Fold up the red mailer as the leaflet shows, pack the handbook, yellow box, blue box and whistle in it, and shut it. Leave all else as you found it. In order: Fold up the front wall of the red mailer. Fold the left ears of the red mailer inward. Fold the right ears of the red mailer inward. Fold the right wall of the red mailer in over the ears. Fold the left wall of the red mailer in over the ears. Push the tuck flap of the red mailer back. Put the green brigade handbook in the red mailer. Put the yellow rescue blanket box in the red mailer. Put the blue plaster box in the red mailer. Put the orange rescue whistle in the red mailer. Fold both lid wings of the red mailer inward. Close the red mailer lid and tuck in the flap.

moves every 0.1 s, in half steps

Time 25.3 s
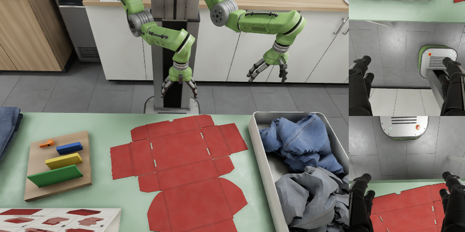C551 R503674421500600500600500502126t518426647i518574647m482574647r482426647e458627482 L601662437500600500400500498126t518574647i518426647m482426647r482574647e551617493

R484502459487472507500t500505500i500495500m500495500r500505500 L480488474495528493500t500494500i500506500m500506500r500494500
R472502416473442514500t500511500i500489500m500489500r500511500 L463478447490558490500t500489500i500511500m500511500r500489500
R463498393467430522500t500511500i500489500m500489500r500511500 L452474436489570488500t500489500i500512500m500512500r500488500
R459492391466430527500t500509499i500489499m500489499r500511499 L453474437487572487500t500491500i500511500m500511500r500489500
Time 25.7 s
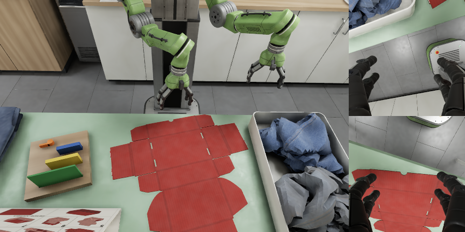C551 R497674404492598481591515538109t518438647i518562647m482562647r482438647e459627479 L594658427506600493407508536108t518562647i518438647m482438647r482562647e550619493

R458484389465432531500t500506500i500489500m500489500r500511500 L453474437487572487500t500494500i500511500m500511500r500489500
R455476390466434537500t500505500i500489500m500489500r500511500 L455472438487570487500t500495500i500510500m500510500r500490500
R453466388465438544500t500506500i500495500m500495500r500505500e502498491 L455472438488570490500t500495500i500504500m500504500r500496500e503518480
R452454387463442550500t500507500i500496500m500496500r500504500 L456474437488570490500t500493500i500504500m500504500r500496500
